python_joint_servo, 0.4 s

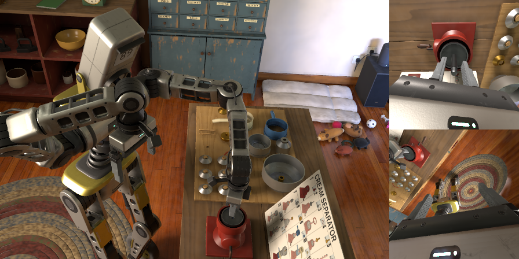R joints 158 35 -121 90 -39 105 -134, 354 -192 1330, 0 0 -100, 0 -100 0, 110. L joints 95 23 -107 79 -83 76 -106, 508 102 959, 0 0 -100, -33 95 0, 36. Torso joints 465. Base. Camera 840 -676 2036, -41 63 -66, 82 57 4
right.servo_j([2.753, 0.619, -2.119, 1.571, -0.674, 1.835, -2.338])
right.gripper.move(0.110)
left.servo_j([1.651, 0.397, -1.868, 1.384, -1.447, 1.326, -1.848])
left.gripper.move(0.036)
torso.move(0.465)
base.move(0.000, 0.000, 0.000)

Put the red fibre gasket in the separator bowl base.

left.servo_j([1.723, 0.416, -1.826, 1.406, -1.401, 1.406, -1.849])
